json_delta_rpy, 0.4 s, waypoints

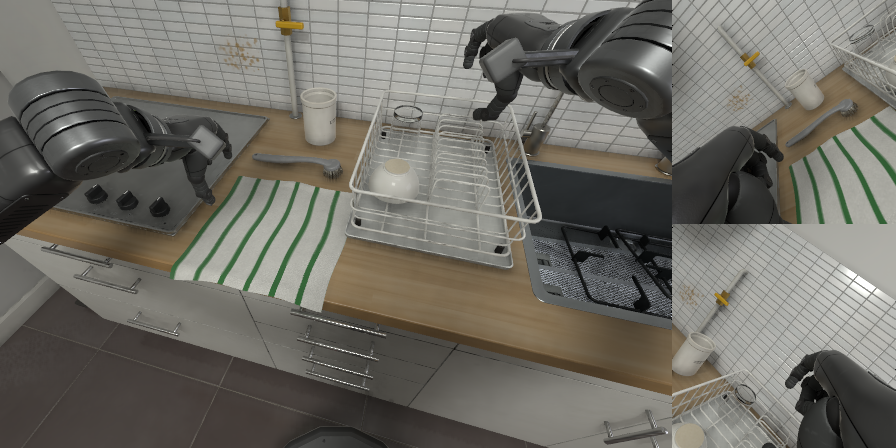R 524 -194 471, 54 7 -84, 83 11 54, 42, tips 15 7 119, 15 86 120, 6 43 74, -10 40 66, -21 39 59. L 480 191 352, 24 -3 -97, -96 13 -24, 52, tips 15 -1 125, 15 -93 125, 6 -43 74, -10 -40 66, -22 -39 60. Base. Head 0 45. Camera 96 0 654, 67 0 -74, 0 -100 0

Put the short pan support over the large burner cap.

{"right": {"position": {"x": 0.2, "y": 0.6, "z": -0.1}, "thumb": {"thumb_x": -0.1, "thumb_y": -0.1, "thumb_z": 0.0}, "index": {"index_x": 0.2, "index_y": -0.5, "index_z": 0.1}, "middle": {"middle_x": 0.0, "middle_y": 0.4, "middle_z": -0.4}, "little": {"little_x": 0.4, "little_y": 0.5, "little_z": -0.3}}, "left": {"position": {"x": 0.1, "y": 0.3, "z": -0.2}, "thumb": {"thumb_x": -0.2, "thumb_y": 0.0, "thumb_z": 0.0}, "index": {"index_x": 0.1, "index_y": 0.5, "index_z": 0.5}, "middle": {"middle_x": 0.0, "middle_y": -0.2, "middle_z": -0.1}, "ring": {"ring_x": -0.1, "ring_y": 0.0, "ring_z": -0.1}, "little": {"little_x": 0.2, "little_y": 0.0, "little_z": 0.1}}, "base": {"forward": -54.3, "left": -117.2, "turn_left": -1.6}}
